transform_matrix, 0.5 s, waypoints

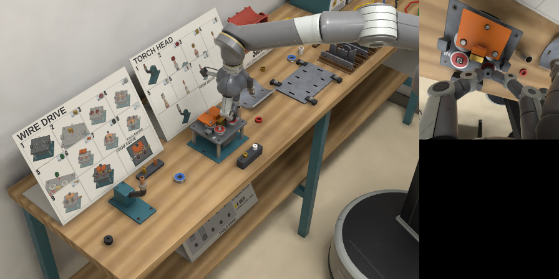R 676 -309 989, -4 -5 -100, -77 -64 6, 12, tips 0 -21 175, 30 110 168, 0 14 175, -30 110 168. Base. Camera 1447 955 2221, -35 -65 -68, -88 48 0
matrix: 0.641 -0.766 -0.042 0.676 -0.768 -0.639 -0.045 -0.309 0.008 0.061 -0.998 0.989; gripper: 0.012; thumb: 0.000 -0.021 0.175; index: 0.030 0.110 0.168; middle: 0.000 0.014 0.175; ring: -0.030 0.110 0.168
base: 0.000 0.000 0.000

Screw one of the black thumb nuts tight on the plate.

matrix: 1.000 0.014 0.000 0.676 0.014 -0.999 -0.047 -0.310 -0.001 0.047 -0.999 0.979; gripper: 0.022; thumb: 0.000 -0.026 0.175; middle: 0.000 0.020 0.176; ring: -0.030 0.109 0.168
